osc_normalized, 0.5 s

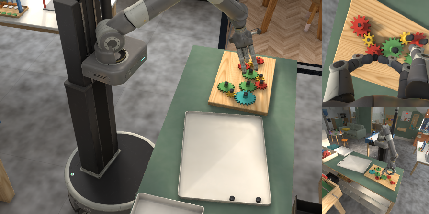R 542 526 84, 25 11 -96, 52 -85 4, 12, tips 0 -19 158, 30 99 175, 0 16 160, -30 99 175. Base. Camera 950 -1252 1350, -34 66 -67, 89 46 0

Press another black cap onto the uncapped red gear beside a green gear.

[-0.003, 0.008, -0.074, 0.000, 0.000, 0.000, 1.00, 0.000, 0.000, 0.000, 0.000, 0.008, -0.006, 0.000, 0.000, 0.000, 0.000, 0.014, -0.010, 0.000, 0.000, 0.000]
